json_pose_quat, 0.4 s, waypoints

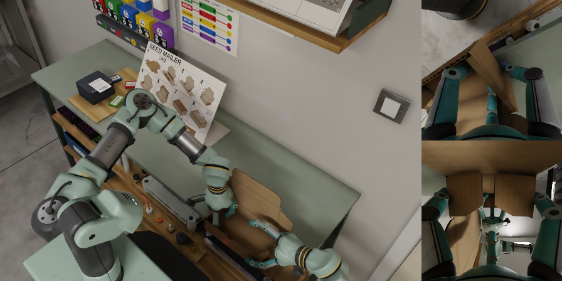R 468 -57 62, -1 90 -44, -87 20 45, 125, tips 0 -79 145, 62 39 146, -52 30 147. L 463 101 18, 0 -7 -100, -1 100 -7, 38, tips 0 26 147, 24 -14 148, -24 -13 148. Base. Camera -66 -347 1106, 51 47 -72, 68 -73 0
{"right": {"position": [0.468, -0.057, 0.062], "rotation": [0.262, -0.430, 0.730, 0.461], "gripper": 0.125, "thumb": [0.000, -0.079, 0.145], "index": [0.062, 0.039, 0.146], "middle": [-0.052, 0.030, 0.147]}, "left": {"position": [0.463, 0.101, 0.018], "rotation": [0.001, -0.005, 0.999, -0.037], "gripper": 0.038, "thumb": [0.000, 0.026, 0.147], "index": [0.024, -0.014, 0.148], "middle": [-0.024, -0.013, 0.148]}, "base": [0.000, 0.000, 0.000]}

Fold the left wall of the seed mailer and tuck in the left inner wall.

{"right": {"position": [0.466, -0.057, 0.061], "rotation": [0.267, -0.422, 0.735, 0.458], "gripper": 0.110, "thumb": [0.000, -0.074, 0.147], "index": [0.057, 0.032, 0.147]}, "left": {"position": [0.464, 0.106, 0.079], "rotation": [0.002, -0.004, 1.000, -0.030], "gripper": 0.034, "thumb": [0.000, 0.025, 0.147], "index": [0.022, -0.012, 0.147], "middle": [-0.022, -0.012, 0.147]}}
